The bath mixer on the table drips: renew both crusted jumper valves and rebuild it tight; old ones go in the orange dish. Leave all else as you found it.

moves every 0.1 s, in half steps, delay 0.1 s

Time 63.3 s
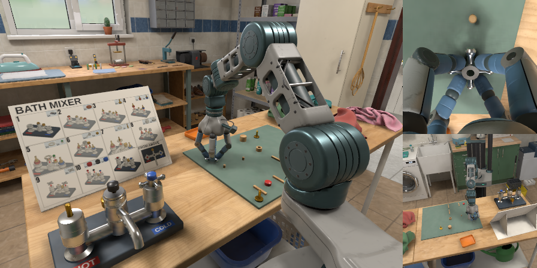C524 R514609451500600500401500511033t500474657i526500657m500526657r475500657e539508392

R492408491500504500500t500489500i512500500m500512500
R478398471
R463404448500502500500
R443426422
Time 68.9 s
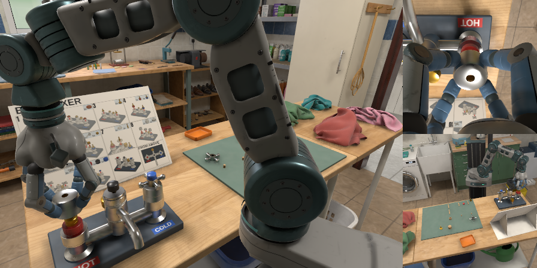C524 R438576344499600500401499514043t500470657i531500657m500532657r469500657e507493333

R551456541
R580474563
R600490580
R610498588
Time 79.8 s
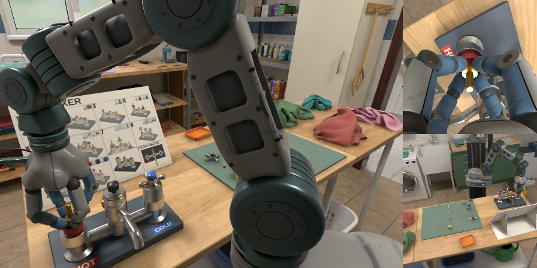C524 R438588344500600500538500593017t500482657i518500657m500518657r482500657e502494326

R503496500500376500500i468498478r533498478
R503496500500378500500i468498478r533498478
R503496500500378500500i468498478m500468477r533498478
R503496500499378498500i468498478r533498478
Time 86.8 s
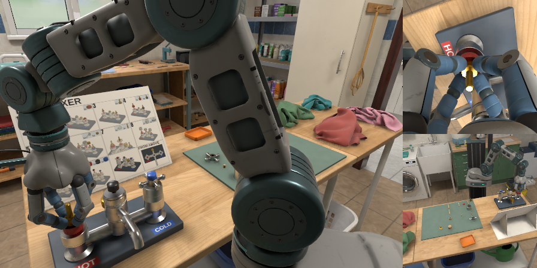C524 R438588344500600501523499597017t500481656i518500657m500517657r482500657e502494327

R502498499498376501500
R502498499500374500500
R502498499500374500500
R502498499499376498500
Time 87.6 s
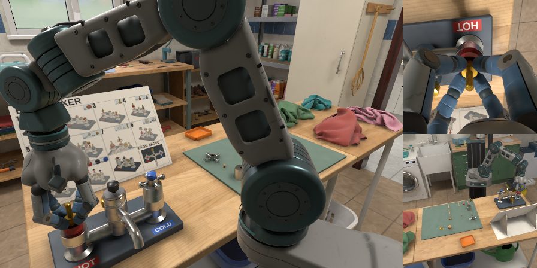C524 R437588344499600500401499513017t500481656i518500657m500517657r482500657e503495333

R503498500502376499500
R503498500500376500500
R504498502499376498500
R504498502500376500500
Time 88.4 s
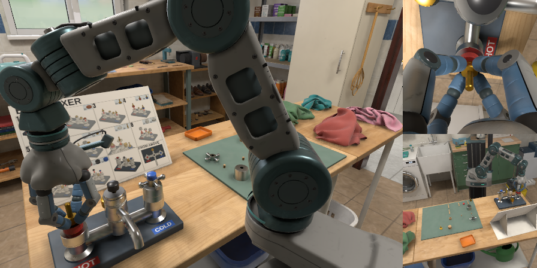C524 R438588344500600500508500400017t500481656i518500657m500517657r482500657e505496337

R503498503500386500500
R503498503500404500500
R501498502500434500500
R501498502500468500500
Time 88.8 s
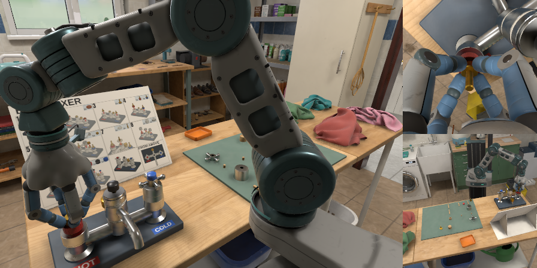C524 R438588344500600500574500433017t500481656i518500657m500517657r482500657e505497339

hold
hold
R501498502500504500500t500516491i474499484m500476485r526499484
R501498502500508500500t500506498i491500496m500491496r509500496
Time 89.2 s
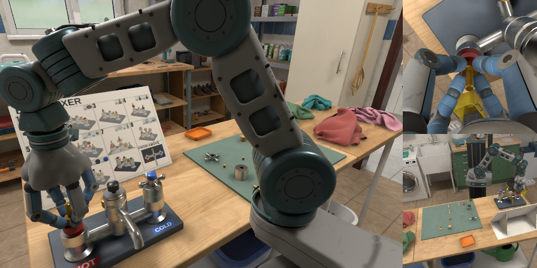C524 R438588344500600500579500439017t500481656i518500657m500517657r482500657e505497340

R501498502500518500500t500499500i501500500m500501500r499500500
R501498502500536500500t500497500i503500500m500503500r497500500
R501500502500572500500t500496500i504500500m500503500r497500500
R501500502500606500500r498500499
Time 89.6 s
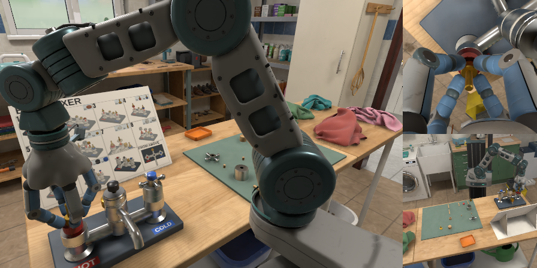C524 R438588344500600500566500425023t500478657i520500657m500520657r479500658e505497339

R500500500500622500500t500499500
R500500500500624500500t500501499
R500500500500624500500
R498498501500626500500t500501500
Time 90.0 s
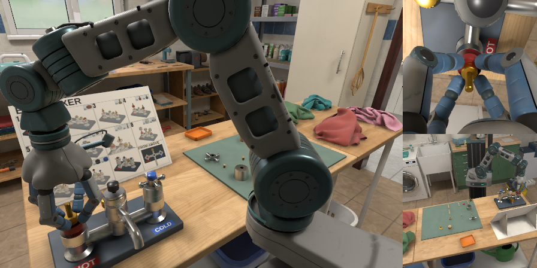C524 R438588344500600500476500403025t500477656i523500657m500522657r477500657e505496337

R500498500500626500500m500500499
R500500500500626500500
R500500500499626498500
R500500500499624498500
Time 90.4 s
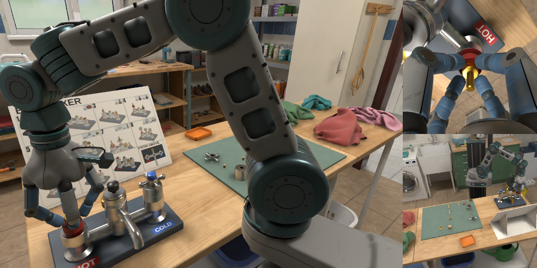C524 R438588344499600500414500449026t500477656i523500657m500522657r477500657e505495336

R500500500500624500500
R500500500500624500500
R500500500500626500500i501500500m500501500r499500500
R500500500500626500500r498500500
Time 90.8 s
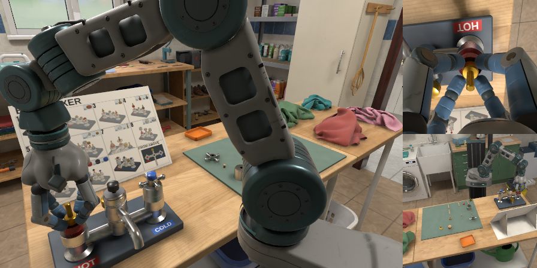C524 R438588344500600500411500546025t500477657i523500657m500522656r477500657e503495332

R500500500500626500500t500499501i502500500m500502501
R500498500500624500500t500498501m500502501
R501498502500624500500m500502501
R502500499500626500500
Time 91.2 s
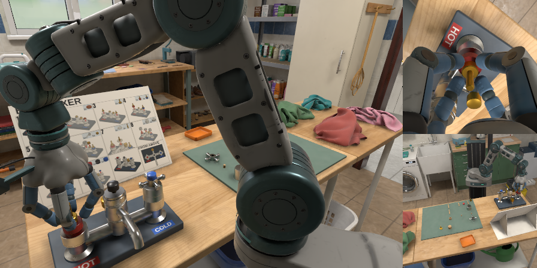C524 R438587344500600500480500598029t500476657i525500658m500524657r476500657e503494329

R502500499500626500500e493498477
R500500500500624500500m500501500
R500500500500624500500
R501500502500622500500
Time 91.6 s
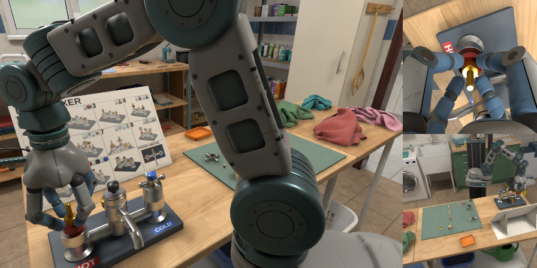C524 R438588344500600500564500576030t500476657i525500658m500525657r476500657e501494325

R500500500500606500500
R499500498502584499500
R500500500502548499500
R501498502500518500500
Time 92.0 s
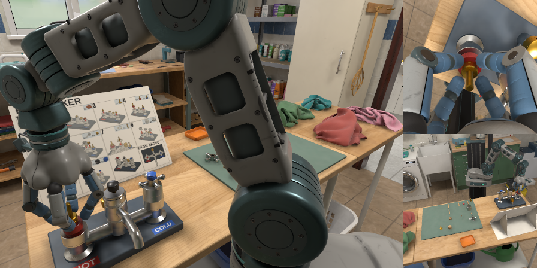C524 R438588344500600500596500528030t500476657i525500658m500525657r476500657e501494323

R501498502
hold
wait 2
R500500500500498500500t500505500i495500500m500495500r504500500
R500500500500496500500
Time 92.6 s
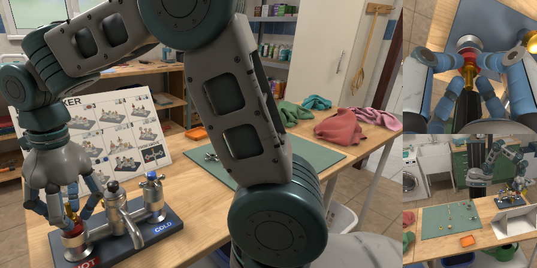C524 R438587344500600500597500525030t500476657i525500658m500525657r476500657e501494323

R500500500500494500500t500505500i495500500
R500500500500490500500t500501500i495500500m500495500r504500500
R501500502500478500500i495500500m500495500r504500501
R503500500500462500500i499500500m500499500r501500501
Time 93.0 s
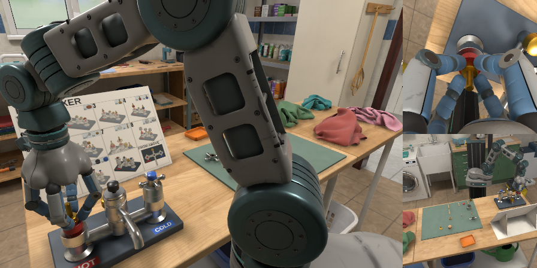C524 R438588344500600500596500529022t500480658i520500658m500520658r479500657e501494323

R500500500500428500500t500510495i487500493m500488494r512500494
R500500500500396500500t500519490i475500484m500476485r525500484
R500500500500380500500t500525485i465500476m500467477r534500476
R502498499500376500500t500524486i467500477m500468478
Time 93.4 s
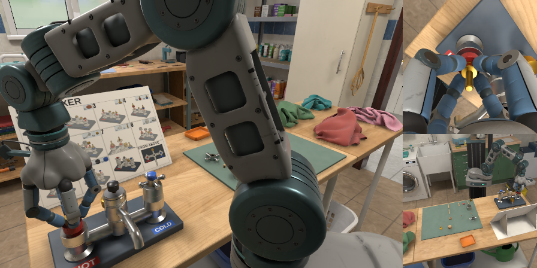C524 R438588344500600500571500570019t500480657i518500657m500518657r481500657e501494325

R502496499500374500500i467500478m500469479r531500479
R502496499498374501500t500523487
R502496499497376500500
R502496499499376498500
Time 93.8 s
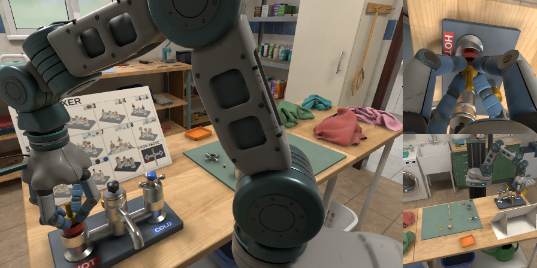C524 R438588344499600500479500598017t500481657i518500657m500517657r482500657e503494329

R502496499500376500500
R504496499500376500500
R504496499500376500500
R503496500500376500500
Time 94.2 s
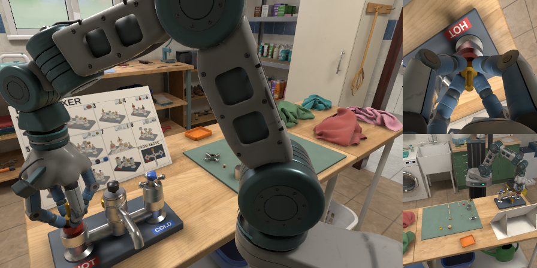C524 R437588344500600500416500555017t500481657i518500657m500517657r482500657e503494332

R503496500500376500500i467499478r532499478
R503496500502376499500
R504496502502376499500
R504496502500376500500
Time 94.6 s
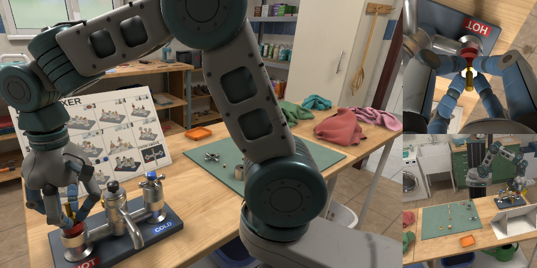C524 R437588344500600500409500459017t500481657i518500657m500517657r482500657e504495335

R504496502500376500500
R503496503500376500500i467499478r532499478
R503496503500376500500i467499478r532499478
R503496503500376500500i467499478r532499478
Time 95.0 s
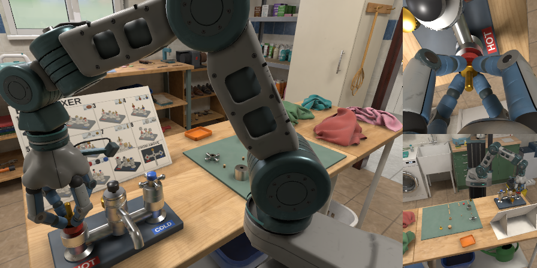C524 R438588344500600500475500403017t500481657i518500657m500517657r482500657e505496338

R501496502500376500500i467498478r532498478
R501496502500378500500i468498478r532498478
R501496502500394500500i467498478r532498478
R501496502501416502500i467498478r532498478
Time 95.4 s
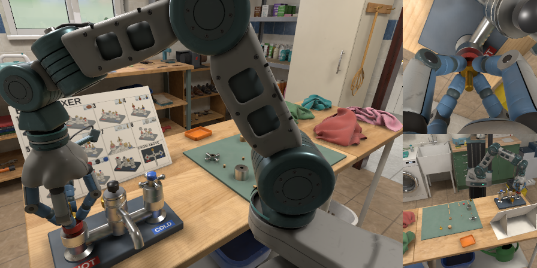C524 R438588344500600500550499413017t500481657i518500657m500517657r482500657e505497339

R501496502501452502500i467498478r532498478
R500496503500482500500i467498478r532498478
Ri467498478r532498478
Ri467498478r532498478
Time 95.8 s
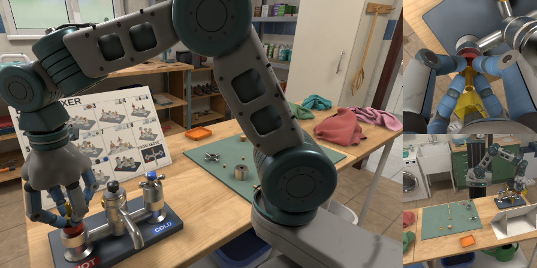C524 R438587344501600500580500440017t500481657i518500657m500517657r482500657e505498340

Ri467498478r532498478
Rt500512494i482499490m500484491r517499490
R501498502500504500500t500501500i501500500m500501500r501500500
R501498502500514500500t500498500i502500500m500502500r498500500
R500498500500526500500t500496500i504500500m500504500r496500500
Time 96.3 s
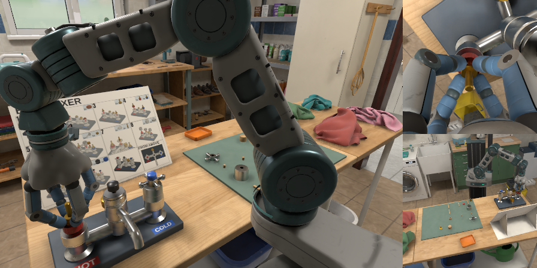C524 R438587344500600500577500437021t500479657i520500658m500519657r480500658e505497340

R501498502500554500500
R500500500500590500500
R500500500500614500500
R500500500500624500500i502500500m500502500
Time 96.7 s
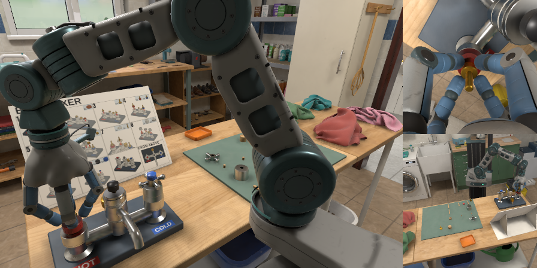C524 R438587344500600500531500405026t500476657i522500657m500522657r477500657e505497339

R500498500500626500500i502500500m500502500r499500500
R500500500500626500500t500499500i502500500m500502500
R499500498500624500500r499500500
R502500499500624500500i501500500m500501500r499500500
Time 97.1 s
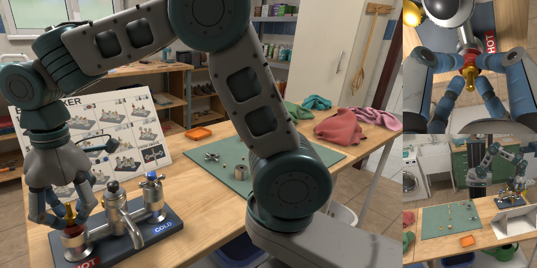C524 R438587344500600500445500417029t500476657i524500657m500524657r476500657e505496337

R502500499500626500500e494494481
R500500500500626500500
R500500500500624500500
R501498502500624500500
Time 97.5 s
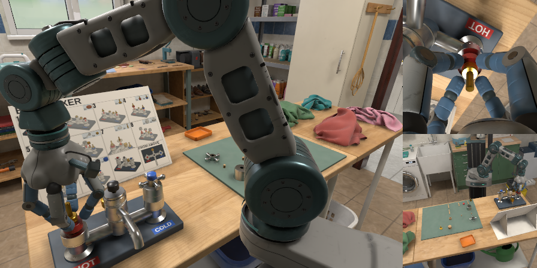C524 R438587344500600500402500480030t500475657i525500657m500524657r475500657e504495334

R501500502499626498500
R500500500499626498500
R500500500500624500500
R500498500500624500500
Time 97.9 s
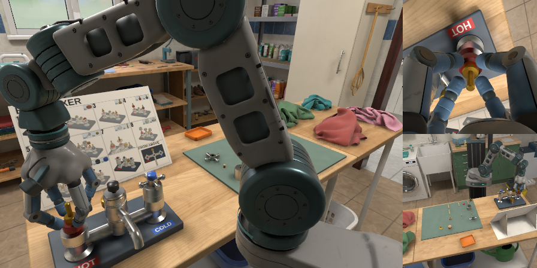C524 R438587344500600500431500573030t500475657i525500657m500524657r475500657e503494331

R500498500500626500500
R500500500500626500500
R500500500500624500500
R500500500500624500500
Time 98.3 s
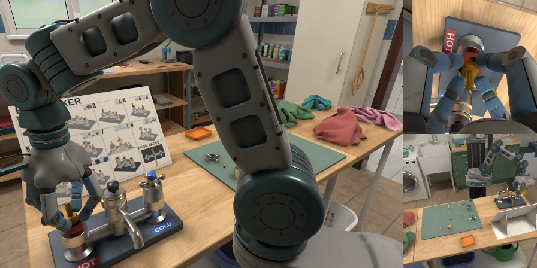C524 R438587344500600500514500599030t500475657i525500657m500524657r475500657e502494328

R500500500502624499500
R502500499502626499500
R502500499500616500500
R500500500501598502500
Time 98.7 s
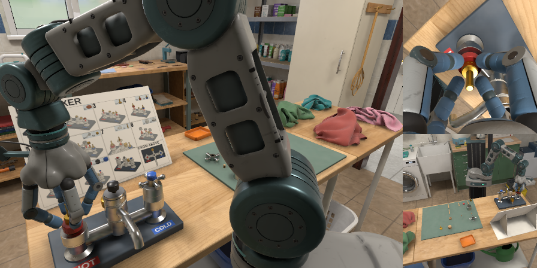C524 R438587344500600500580500560030t500475657i525500657m500524657r475500657e501494325

R500500500500566500500
R500498500500530500500
R500498500500508500500
hold
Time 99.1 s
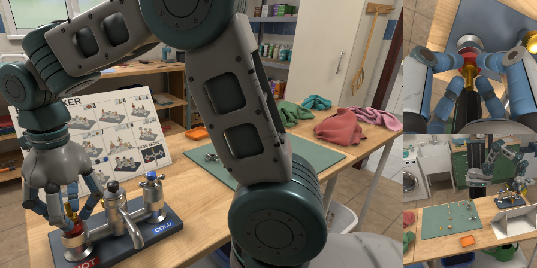C524 R438587344500600500597500525030t500475657i525500657m500524657r475500657e501494323

R500500500
hold
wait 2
R501502502
hold
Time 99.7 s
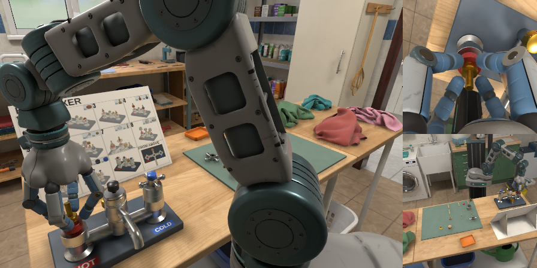C524 R438587344500600500597500525030t500475657i525500657m500524657r475500657e501494323

hold
hold
R500500500500498500500t500504500i495500500m500496500r504500500
R500500500500496500500
R500498500500494500500r504500500
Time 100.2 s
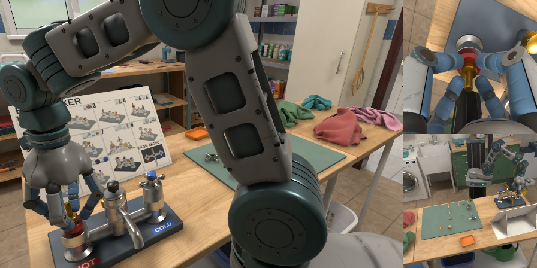C524 R438587344500600500597500526027t500477657i523500657m500523657r477500657e501494323

R500498500500490500500t500504500i495500500m500496500r504500500
R500500500500478500500t500499500i495500500m500496500r505500500
R500500500500462500500i495500500r499500500
R500500500500428500500t500504498i494500497m500495498r506500497
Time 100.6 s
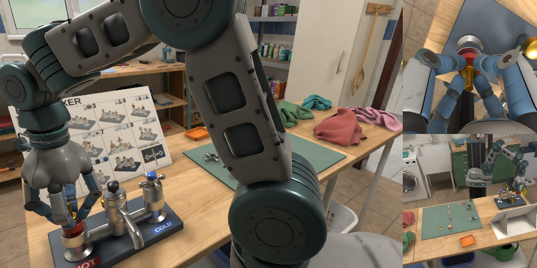C524 R438587344500600500591500541022t500478657i519500658m500519657r479500658e501494324

R500500500500396500500t500514494i481500489m500482490r519500489
R500500500500380500500t500522489i469500480m500471482r531500481
R502498499500376500500t500523487i466500476m500468478r534500478
R503498500500374500500
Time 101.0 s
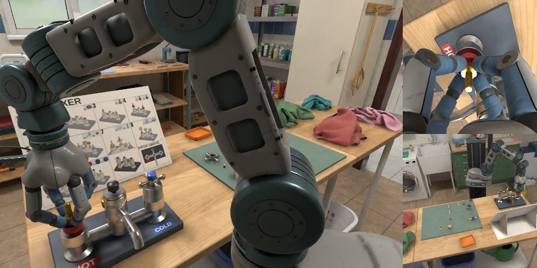C524 R438587344500600500534500594017t500481656i517500657m500517656r481500657e502494327

R503498500500374500500
R503498500499376498500i467500477
R503498500499376498500t500521488
R503498500499376498500
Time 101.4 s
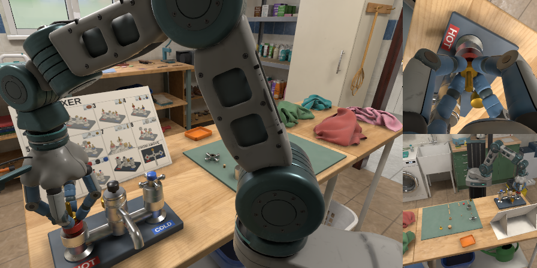C524 R437587344500600500458500591017t500481656i517500657m500517656r481500657e503494329

R504498502500376500500
R504498502500376500500
R504498502500376500500
R503498503499376498500
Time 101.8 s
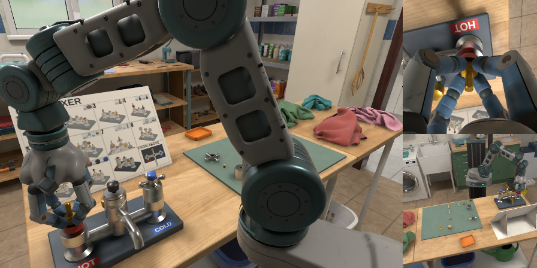C524 R437587344499600500403499524017t500481656i517500657m500517656r481500657e504494333

R503498503499376498500
R503498503500376500500
R503498503500376500500
R503498503500376500500
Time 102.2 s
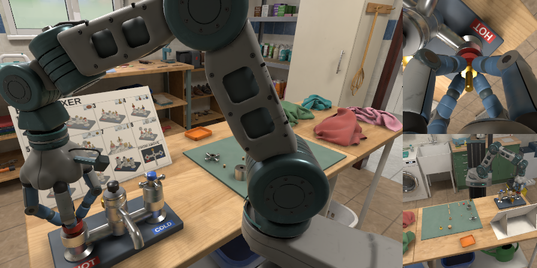C524 R438587344500600500420500439017t500481656i517500657m500517656r481500657e504495336

R501498504500376500500
R501498504500376500500
R501498504501376502500
R501498504501376502500
